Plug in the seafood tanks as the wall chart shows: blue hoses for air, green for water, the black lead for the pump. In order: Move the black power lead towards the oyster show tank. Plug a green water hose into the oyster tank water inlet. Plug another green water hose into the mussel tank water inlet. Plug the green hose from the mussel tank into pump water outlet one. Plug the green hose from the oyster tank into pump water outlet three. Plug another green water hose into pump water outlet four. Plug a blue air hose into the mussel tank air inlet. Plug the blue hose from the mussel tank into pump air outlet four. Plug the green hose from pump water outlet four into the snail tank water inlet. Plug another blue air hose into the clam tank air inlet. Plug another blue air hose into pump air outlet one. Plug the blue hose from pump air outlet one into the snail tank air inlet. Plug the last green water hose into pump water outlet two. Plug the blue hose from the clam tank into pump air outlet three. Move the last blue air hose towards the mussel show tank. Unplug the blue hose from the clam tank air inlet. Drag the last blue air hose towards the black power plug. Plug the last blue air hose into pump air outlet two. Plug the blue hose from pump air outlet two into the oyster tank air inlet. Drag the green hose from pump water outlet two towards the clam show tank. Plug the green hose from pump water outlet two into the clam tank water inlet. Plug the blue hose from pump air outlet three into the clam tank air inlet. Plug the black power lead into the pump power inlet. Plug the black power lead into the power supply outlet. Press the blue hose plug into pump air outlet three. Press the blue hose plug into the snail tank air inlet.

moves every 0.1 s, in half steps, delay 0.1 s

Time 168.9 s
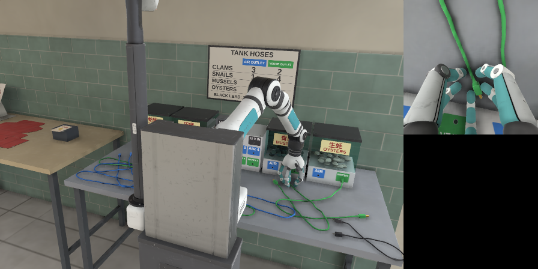C520 R615687596500600501446499584041t500473647i527492647m517524647r483524647l474491647e560562536

Rt500511500i489503500m496495500r507490500l511504500
Rt500505500i490503500m501502499r504495499l505502499
Rt500505500i495502500m501503499r506494499l505502500
Rt500503498i496501497m495495497r505495497l504501498
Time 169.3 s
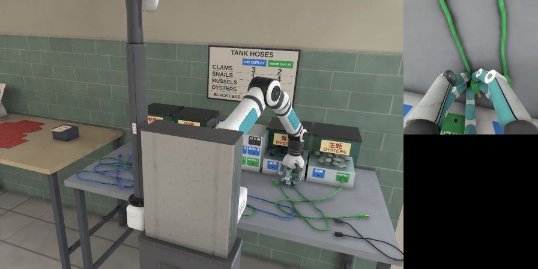C520 R615687596500600501446499584023t500485647i516495648m515518647r488515648l485495647e560562536

Rt500509495i488503493m489487494r510489493l512504494
Rt500515491i479506487m484480488r514483486l519506487
Rt500516490i477506485m483479486r516482485l519506487
hold
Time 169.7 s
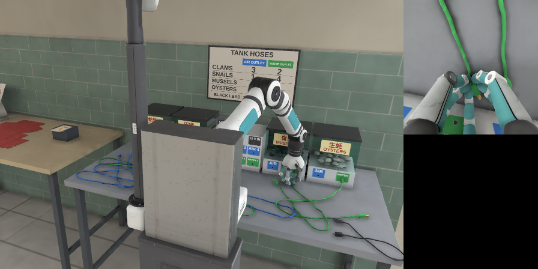C520 R615687596500600501446499584012t500489645i513498645m513512645r488508645l493498643e560562536

Rt500513492i480504487m485485488l514504490
hold
hold
R500492497
R498482496
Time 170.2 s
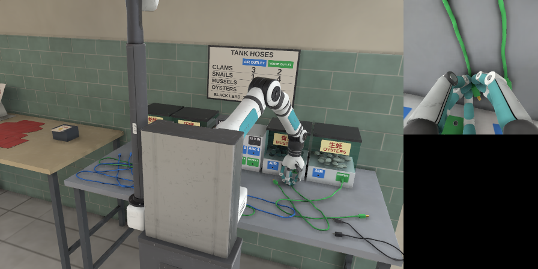C520 R615687596500600500446500584011t500490645i512498645m513511645r488508645l494498642e560562536

R497472487501506498500
R497466479501518498500
R498468472506538500500
R497480466508558499500
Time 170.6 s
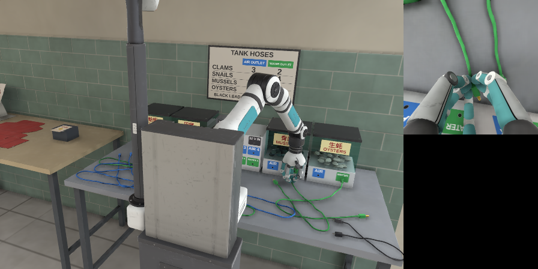C520 R615681593501600501455499589011t500490645i512498645m513511645r488508645l494498642e558558534

R499490470514566499500
R501496483518564500500
R507504504520546498500
R512510520519524495500
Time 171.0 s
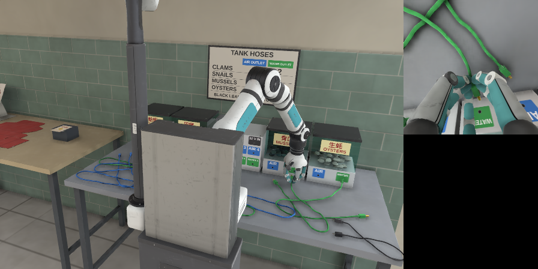C520 R615680588504599512500488599011t500490645i513498645m513511645r488508645l494498642e556552528

R509510523514510496500
R506506518507502498500
R504502511
hold
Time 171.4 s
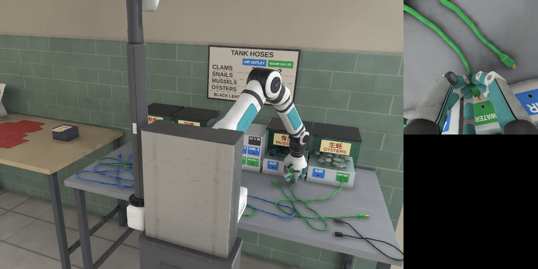C520 R617682593508598520506480598011t500490645i513498645m513511645r488508645l494498642e557553528

R498498499501500498500
hold
hold
R506494518503506503500
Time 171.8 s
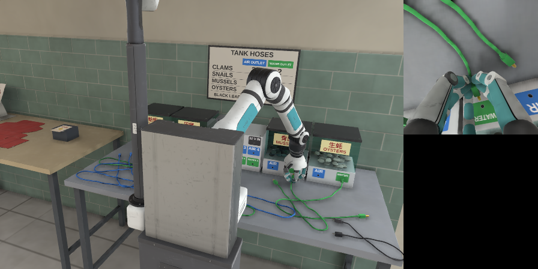C520 R617682594508598520506479598011t500490645i513498645m513511645r488508645l494498642e557553528

R512492536503510503500
R511498533
R509500523502502501500
R506502515
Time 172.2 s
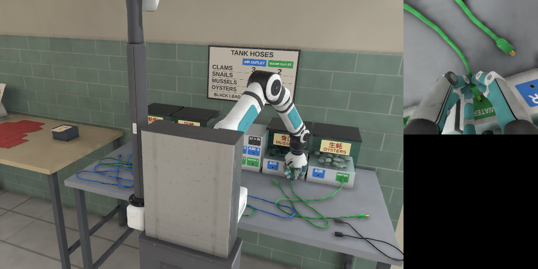C520 R620682600508597521511478597011t500490645i513498645m513511645r488508645l494498642e558556531

R504498511
R500492506504500498500
R500482500505500497500t500508495i486503492m488491492r513491492l508503495
R502476501511500496500t500510494i484504490m487489491r514490490l510503493
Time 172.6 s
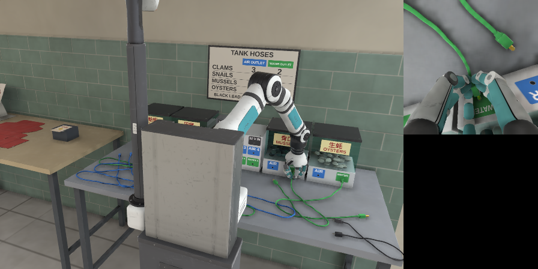C520 R620681602508597523511477597011t500490645i513498645m513510645r488508645l494498642e559557532

R500476503515500494500t500512493i482504488m485487489r515488488l512504492
R502482504515500494500t500513492i480505486m484486487r517486486l514505490
R503488505514500493500
R503492505509502495500
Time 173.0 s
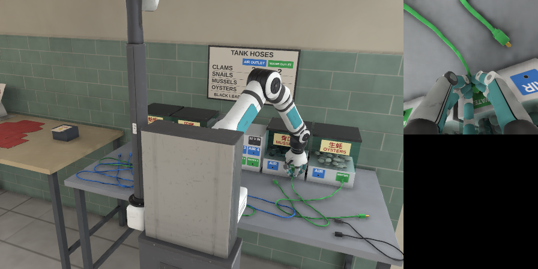C520 R620678602511595531510468594011t500490645i513497645m513510645r488508645l494498642e557554529

hold
hold
Ri480505487l513504491
hold
R500492500507500498500
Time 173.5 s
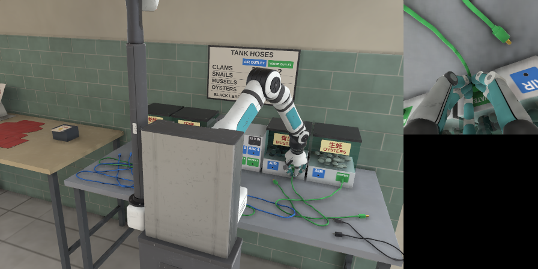C520 R621678603512594533510466594011t500490645i512498645m513510645r488508645l495499642e557553528

R502490501515500494500
R503488503519500493500
R505488507515500494500
R505490512508500496500r516487487
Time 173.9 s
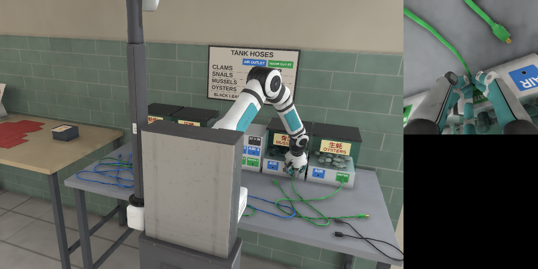C520 R620677603514591540509459591010t500491645i513498645m513510645r489507645l497498641e556552527

R509492521
R511494525t500509495i485504491m488492493r512492492l506503496
R511494527t500506497i491503495m492498497r509497496l500502499
R511494525t500504498i494502497m494501499r507500498l498502501
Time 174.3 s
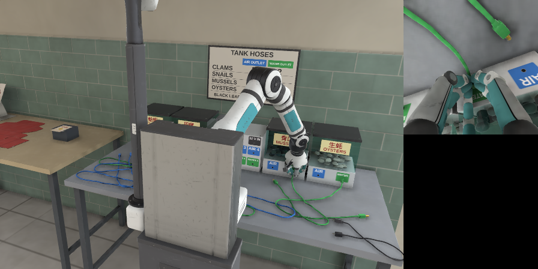C520 R621677604515590542509457590010t500488646i512495646m512507644r488506645l496497642e557552527

hold
hold
hold
R503496505i494504496m496500499r507500498l498503501
R500496497t500502498i500502498m499504500r504505499l492501502
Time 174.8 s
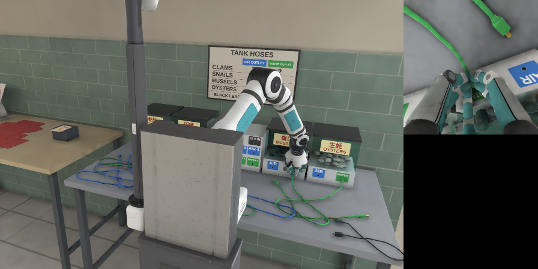C520 R621677605515590542509457590012t500485647i513494646m511508644r488505645l496494642e557553528

R498498496t500490499i511497500m505512501r497514501l480497504
R497498495t500482500i519494502m509517502r491518502l473494505
R493496486t500482500i519494502r490516502l477494503
R491490482t500484501r490518503
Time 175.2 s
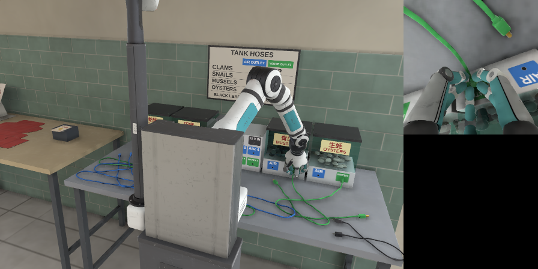C520 R621677605516589543508456589026t500478645i520493646m514518645r488513644l481493645e557552527

R493484484496500502500t500490500r492516502
R493478484490500502500t500499500m501502500r494513501
R490468481485500506500t500503500r498505500
R488460480479500509500r501499500
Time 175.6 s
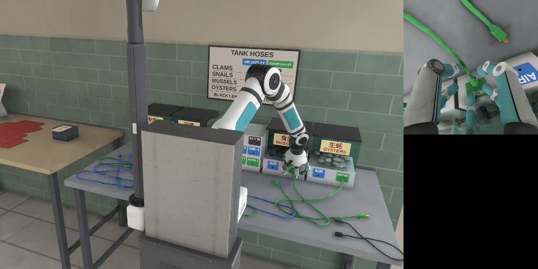C520 R620674601515590540509459591057t500462646i532489647m520527647r478531647l468489646e555549525

R489460485481500507500r503495500
R491468489483500504500
R495482493
hold
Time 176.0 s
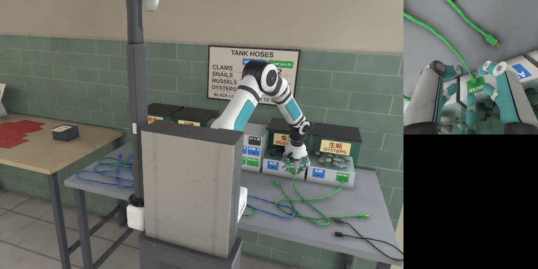C520 R617667598510596527511472595053t500466646i533489647m520528647r480529647l468489646e551546524

Rr500499500
R498498499
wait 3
R497498497
hold
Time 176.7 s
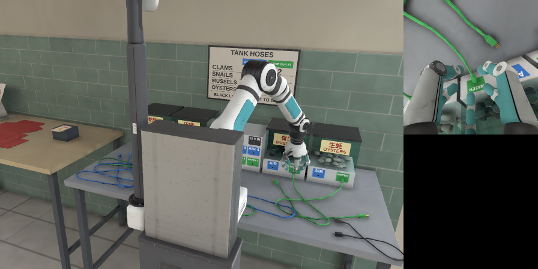C520 R617666597510596526511473596052t500466646i533489647m520528647r480528647l468489646e551546523

R498498499
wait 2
R489498483494490500500
R476500467487478500500
R458506454477462499500
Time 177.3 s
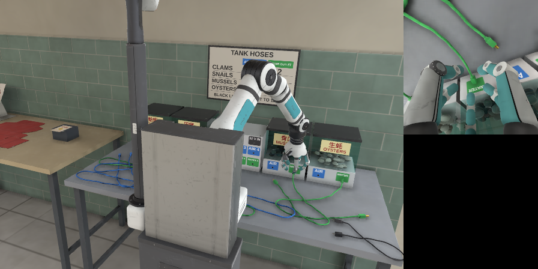C520 R616666596509596525508474596052t500466646i533489647m520528647r480528647l468489646e551545523

R439516451470446501500
R434530476471440504500
R438542505473444504500
R454540521482458503500
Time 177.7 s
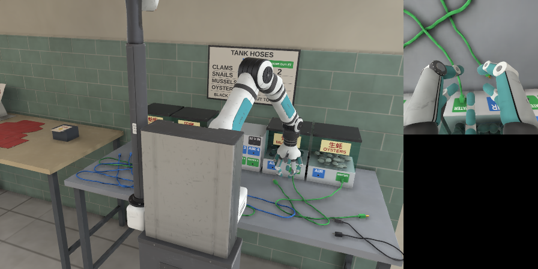C520 R606669588503599511478490597052t500466646i533489647m520528647r480528647l468489646e548544524

R469526521492472504500
R487510513499486502500
hold
hold
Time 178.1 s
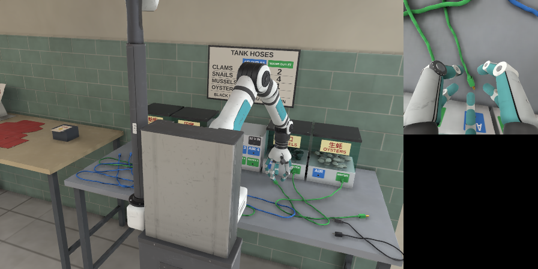C520 R597676592500600500451500587052t500466646i533489647m520528647r480528647l468489646e548548531

R500498497
R501500498t500501500i498501500m499499500r501499500l501500500
R506512502500502500500t500504500i495502500m497496500r503496500l504501500
R512526507t500504500i495502500
